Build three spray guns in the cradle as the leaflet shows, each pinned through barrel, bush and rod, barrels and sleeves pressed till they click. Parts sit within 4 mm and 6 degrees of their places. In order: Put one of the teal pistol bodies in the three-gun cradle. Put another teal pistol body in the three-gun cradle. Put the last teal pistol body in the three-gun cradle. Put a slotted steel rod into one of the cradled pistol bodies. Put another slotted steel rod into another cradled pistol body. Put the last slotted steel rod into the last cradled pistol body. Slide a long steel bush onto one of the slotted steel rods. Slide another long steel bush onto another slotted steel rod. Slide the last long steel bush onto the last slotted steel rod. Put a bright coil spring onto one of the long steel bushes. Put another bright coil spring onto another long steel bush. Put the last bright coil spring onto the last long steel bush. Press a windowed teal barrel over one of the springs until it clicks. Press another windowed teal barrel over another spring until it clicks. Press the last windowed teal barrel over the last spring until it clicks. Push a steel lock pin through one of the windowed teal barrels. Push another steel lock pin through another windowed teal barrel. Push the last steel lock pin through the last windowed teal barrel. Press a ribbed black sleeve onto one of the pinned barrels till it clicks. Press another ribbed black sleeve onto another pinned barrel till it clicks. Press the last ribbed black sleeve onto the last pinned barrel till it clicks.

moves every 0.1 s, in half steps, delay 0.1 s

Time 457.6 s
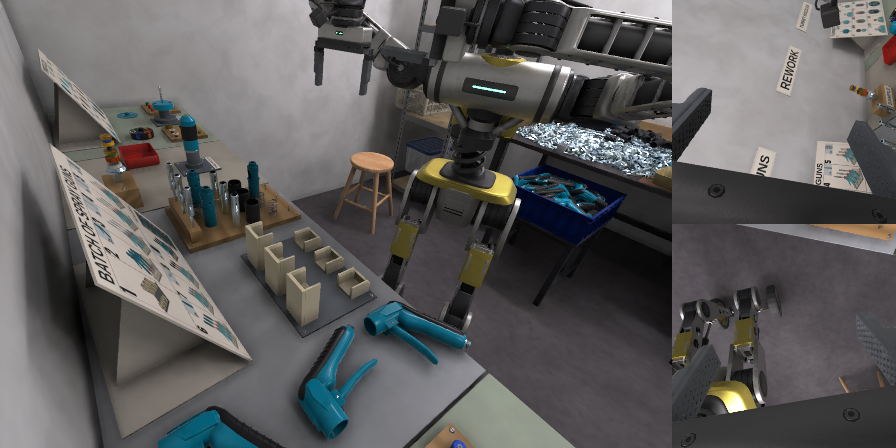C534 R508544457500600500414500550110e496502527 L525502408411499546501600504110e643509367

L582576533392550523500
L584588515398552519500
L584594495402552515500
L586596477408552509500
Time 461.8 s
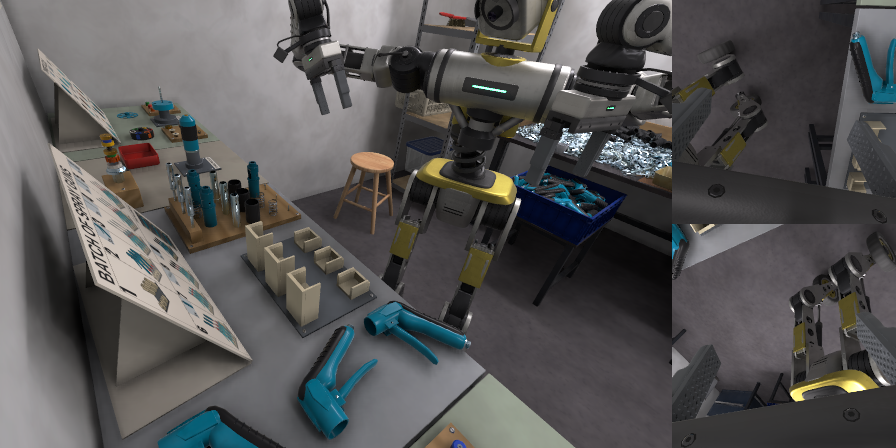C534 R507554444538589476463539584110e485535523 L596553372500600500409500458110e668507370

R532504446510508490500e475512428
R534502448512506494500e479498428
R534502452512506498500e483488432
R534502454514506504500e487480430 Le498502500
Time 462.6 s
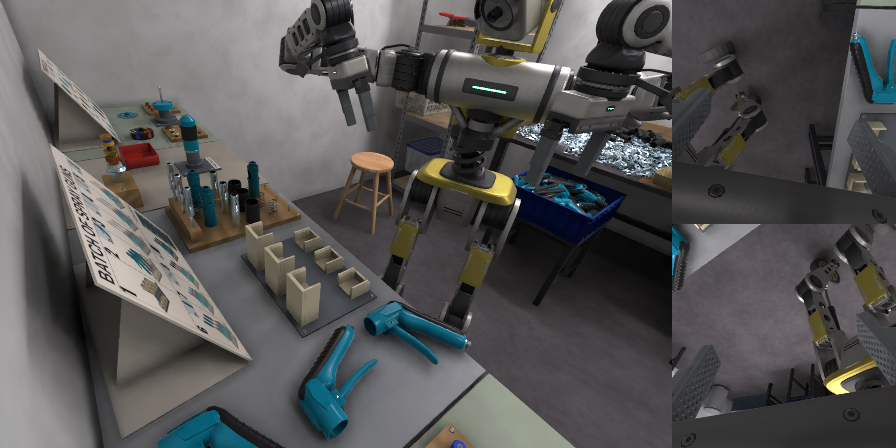C534 R521555423535593489474521594110e478532493 L596553372500600500409500458110e668508370

R514496474512510520500e508452454
R510498478510510520500e512450460
R506498482508512520500e514452466
R502496484508512520500e514454472
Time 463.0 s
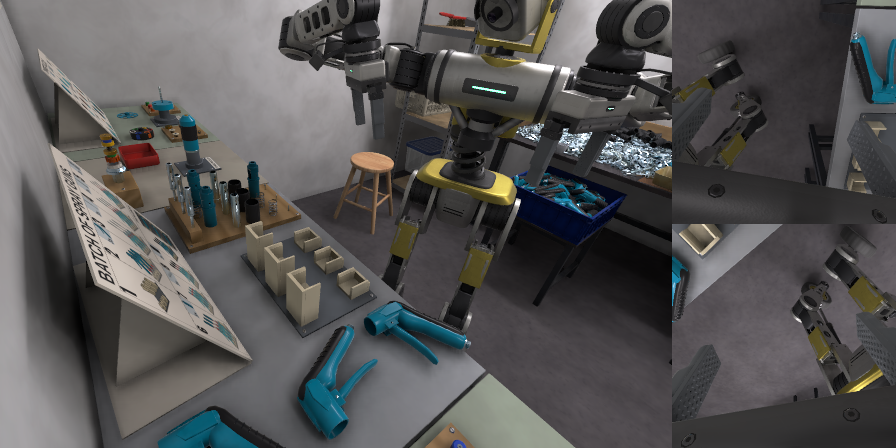C534 R524554418520598496479508597110e480522482 L596553372500600500409500458110e668508370

R498496488506512520500e514458480
R496496490504512518500e514462486
R496494492502510514500e514468486
R496496494502508512500e510476492
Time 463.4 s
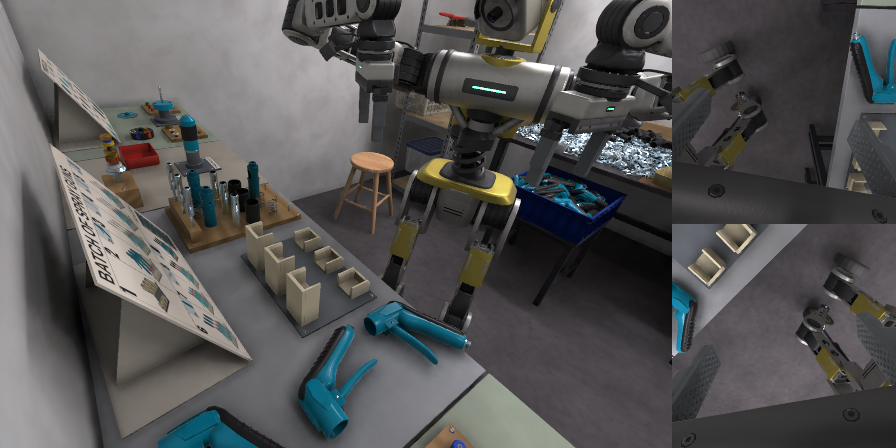C534 R523553415506600499488502599110e484512477 L596553372500600500409500458110e668508370

R496498496502506508500
R498498498502502506500
hold
R500500500
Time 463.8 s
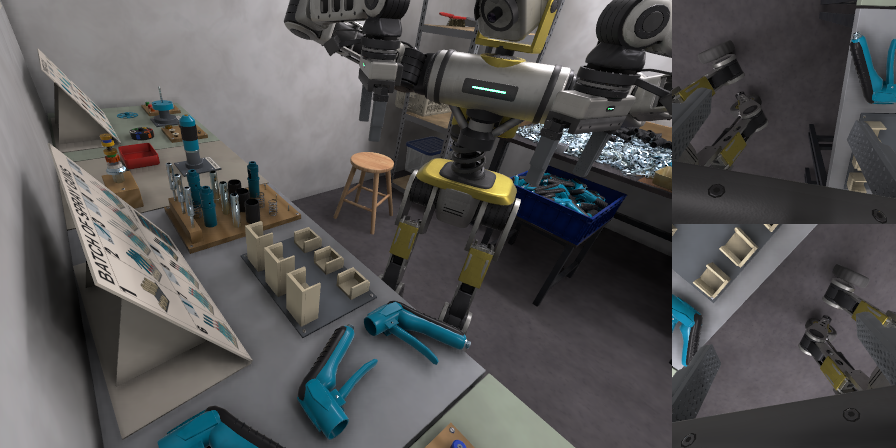C534 R523553415500600500491500600110e485509475 L596553372500600500409500458110e668508370

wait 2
B501500499
B508500491
B521500478
R496502498500502500500 L496502498 B535499463
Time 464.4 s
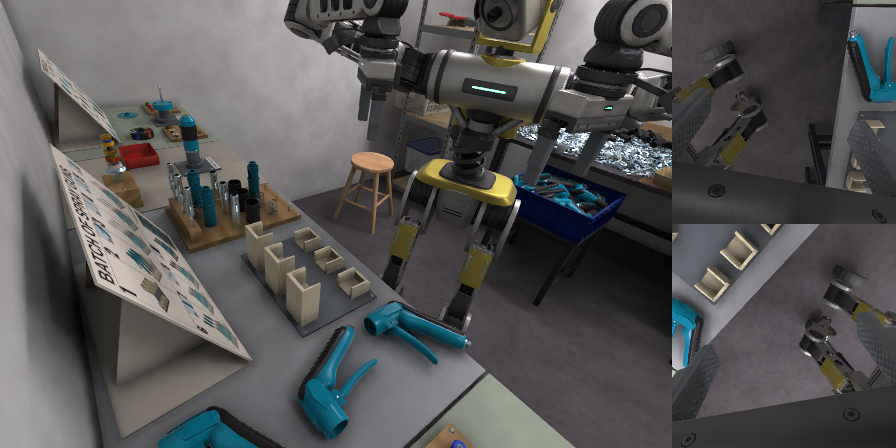C534 R521553415500600500493500600110e485509475 L594553371500600499409500459110e666508368

L494502496 B547498451
B555497442
B559497438
R498500500 B560496437
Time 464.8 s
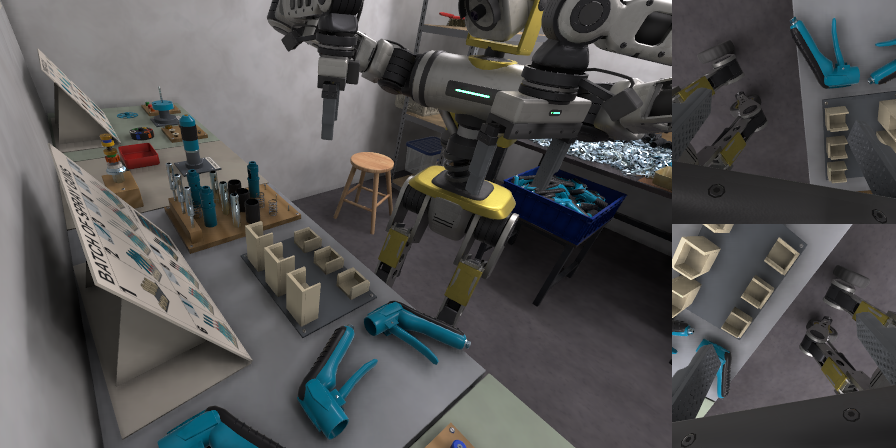C534 R500553411500600500509500600110e475509477 L565553356500600500403500474110e640508345

B557496439
L498500502 B551497446
B541498456
B529499469
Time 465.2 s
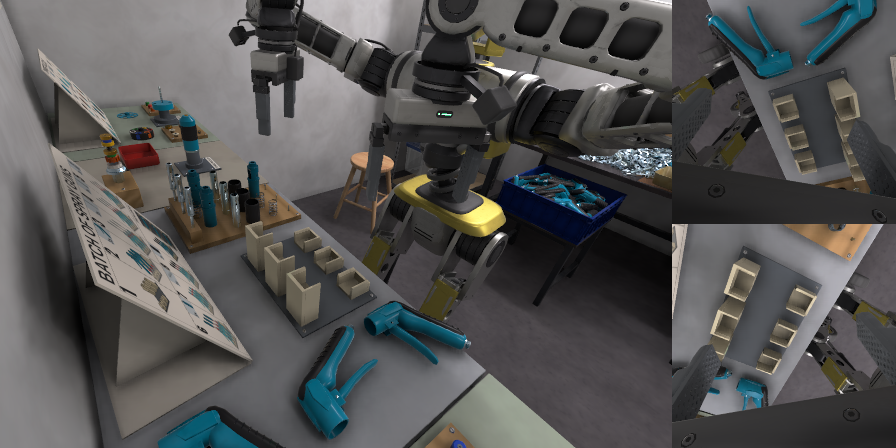C534 R476553411500600500527500596110e463509481 L530553346500600500400500492110e600508321

L504498500 B515500483
R504498500 L506498500
hold
hold
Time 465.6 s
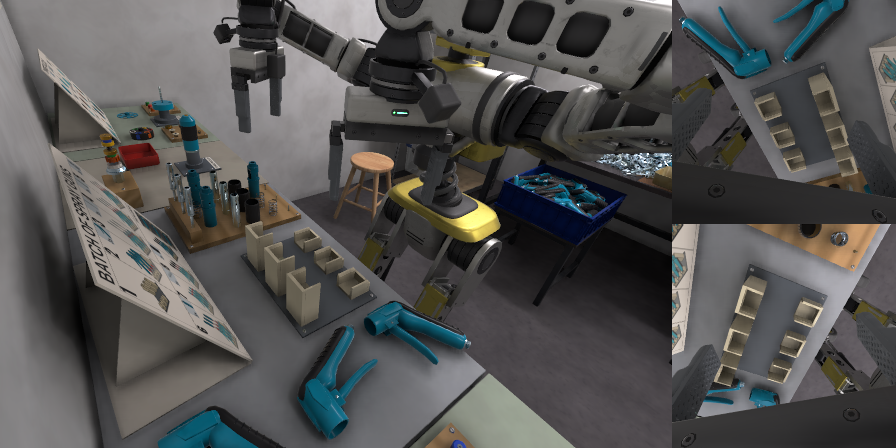C534 R470553412500600500531500595110e459509482 L522553344500600500400500496110e586508315

hold
hold
hold
hold
R500502488500506494496 L498512496500486498497
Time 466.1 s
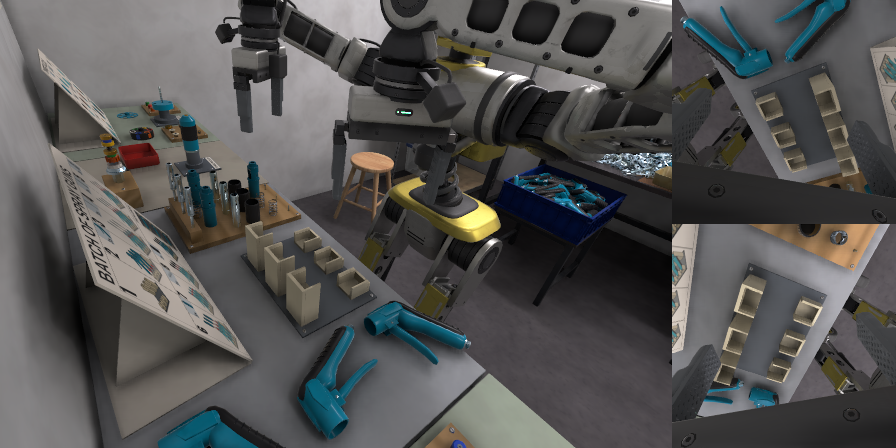C534 R471553412500600500531500595110e460509482 L522553344500600500400500496110e587508315

R498504470500514486485 L494526490498466494488
R496506444502524474500 L488548482496440488500
R495508420502534464486 L484568478496416482490
R493510402502542456500 L480580474496400480500e458514504
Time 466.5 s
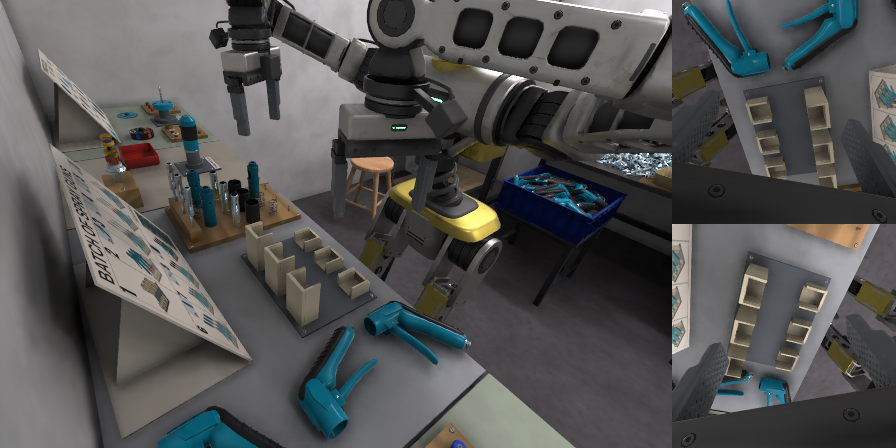C534 R470553405511599500540495591095e459510476 L521558342505600499404504471098e584509315

R493508392502546452485 L480582472494394480490e456518504
R493506386502548452500 L480582474494392480500e456524504
R491506386502548452489 L478584474494392478490e458530504
R491506394502546454500 L478584474494392478500e460534504
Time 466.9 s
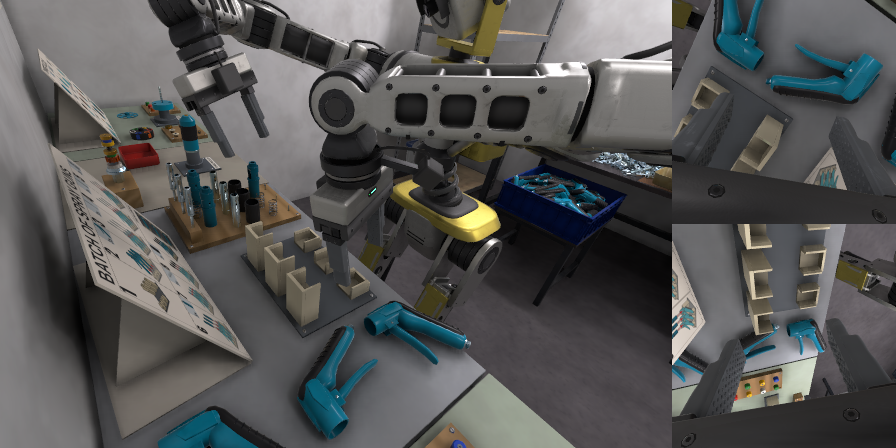C534 R469555382544590493563475573066e458515456 L516576336520598506455514412078e575513316

R491504406502540460496 L476584476492392480490
R493502432500530472500 L476582478492392480500
R496500458500518482500 L474582478494394480490
R498498480500508492500 L474584478494398480500
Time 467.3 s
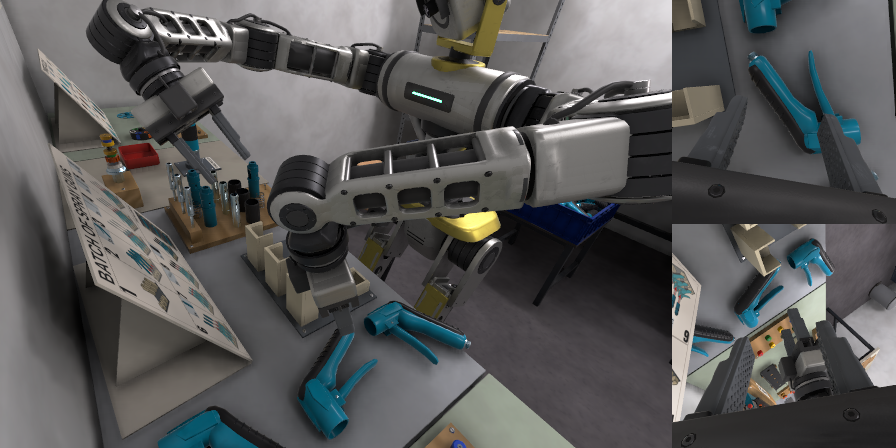C534 R467556362564574479571453552051e463523439 L511595331526594521537510408058e566522316

L478584478494410482500
L486568486496440490500
L492546494498472496500
L496522498
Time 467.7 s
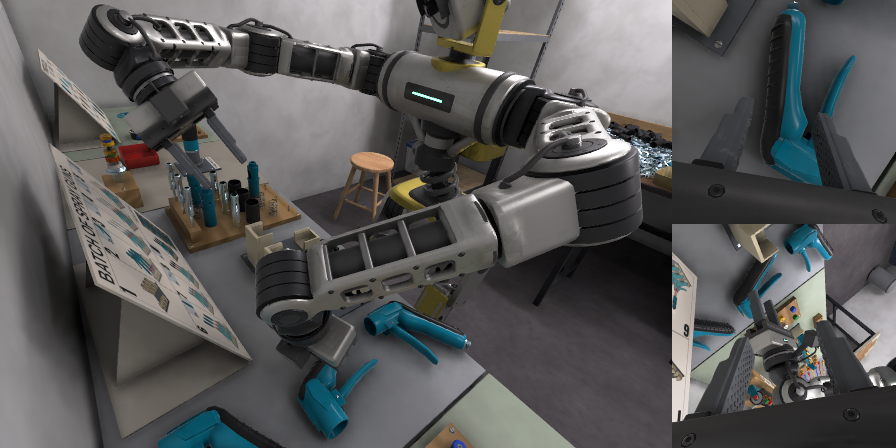C534 R467556360566571477571450550051e464525436 L507613327520592533586500448048e561533318

hold
hold
hold
hold
L508506510500498500500
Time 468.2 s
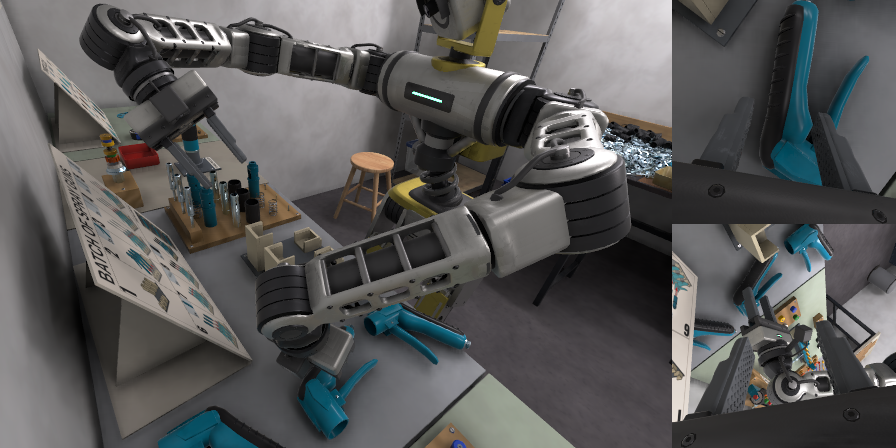C534 R467556360566571477571450550051e464524436 L506615326520592533587499451048e560535318

L514514522
R500500500 L516532526502498500500
L516546526e498512500
L514546520500498498500e498514502
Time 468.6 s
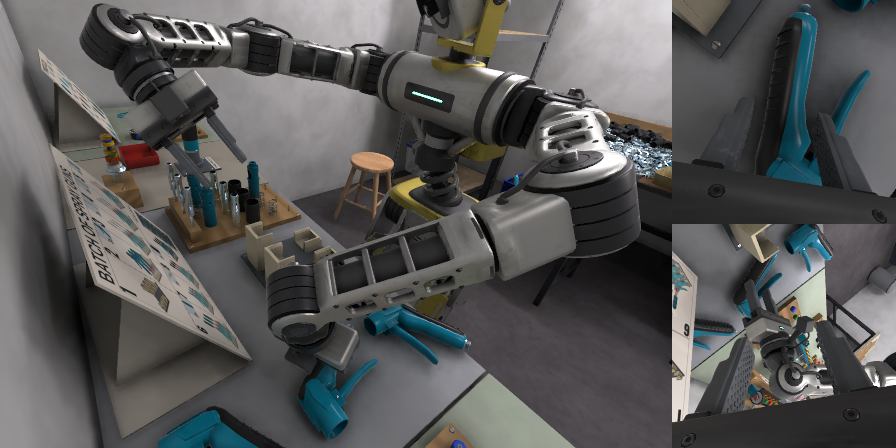C534 R467556360566571477571450550051e464524436 L508618329519592534588499452048e562536317

L506530514
L502516508
hold
hold
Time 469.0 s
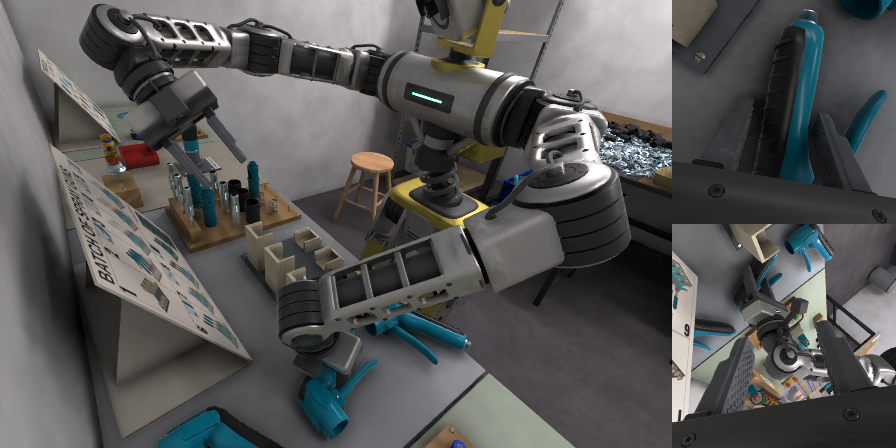C534 R467556360566571477571450550051e464525436 L510626333520592534588499453048e561539317

L500500498500500500470
hold
hold
hold
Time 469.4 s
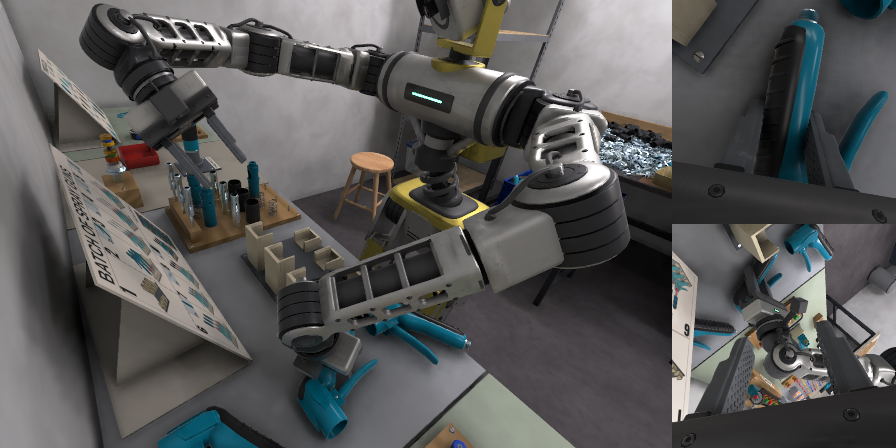C534 R467556360566571477571450550051e464525436 L510626333520592534588499453031e561539317

hold
hold
L500484500500502500500
L500466502496508500500
L494442502480530498500
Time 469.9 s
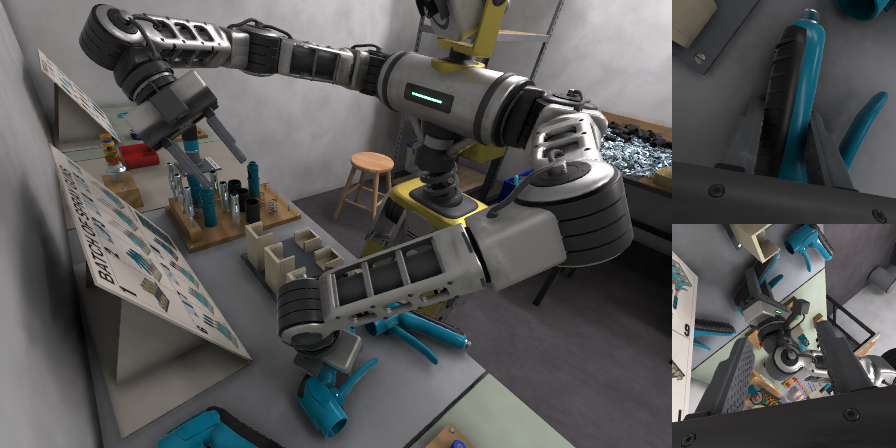C534 R467556360566571477571450550051e464525436 L510624333520592534588498452031e562538317

L490426502464556494500
L486424502452576492500
L482430502446586490500e446440546
L476432502442588490500
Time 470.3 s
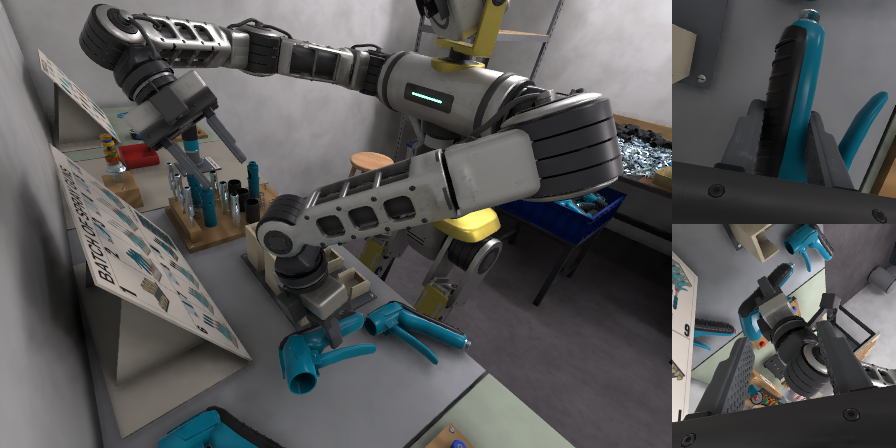C534 R467556360566571477571450550051e464525436 L508611334529596501564481426031e555524322

L470432502442588492500
L468428504444588492500
L468426506444588490500
L466426510444588490500e484456544
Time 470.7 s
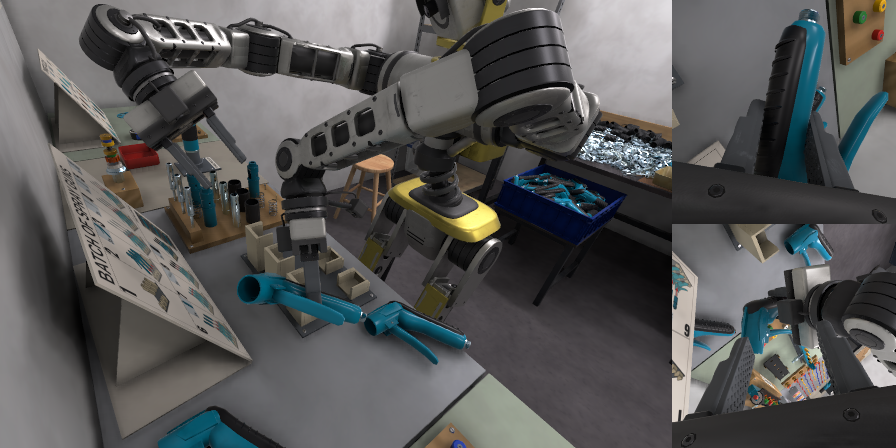C534 R467556360566571477571450550051e464525436 L502596334516581444505443418031e545511334

L460426514444588492500e492460538
L456424518448584492500
L456426522454572492500
L462444518470546496500
